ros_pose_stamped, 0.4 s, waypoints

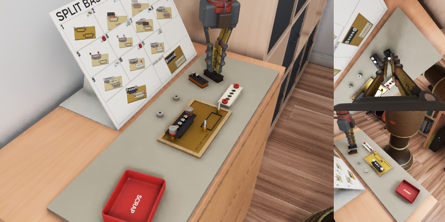R 636 -24 839, 0 1 -100, -84 -55 0, 8. Camera 481 785 1335, 26 -73 -63, -94 -34 0
pose: {position: {x: 0.6361, y: -0.0238, z: 0.8393}, orientation: {x: -0.879, y: 0.477, z: 0.003, w: 0.002}}
gripper: {position: 0.0085}

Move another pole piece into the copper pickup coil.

pose: {position: {x: 0.6437, y: -0.0065, z: 0.8639}, orientation: {x: -0.881, y: 0.474, z: 0.005, w: 0.001}}
gripper: {position: 0.0069}
